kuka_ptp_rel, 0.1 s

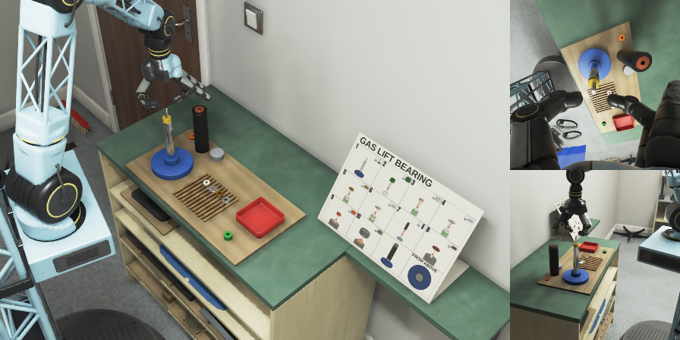R joints -26 14 11 121 -4 45 46, 478 299 1072, 0 0 -100, 99 -12 0, 39, tips 0 -32 158, 30 123 159, 0 30 160, -30 124 157. Torso joints 528. Camera 26 -1191 2269, 33 64 -69, 89 -45 0

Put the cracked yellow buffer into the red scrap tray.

PTP_REL {A1 -0.18, A2 1.31, A3 -0.14, A4 0.47, A5 -0.39, A6 -1.69, A7 0.34}
GRIP(35.1)
SET_thumb({thumb_x 0.0, thumb_y 3.9, thumb_z -0.1})
SET_middle({middle_x 0.0, middle_y -3.1, middle_z 1.1})
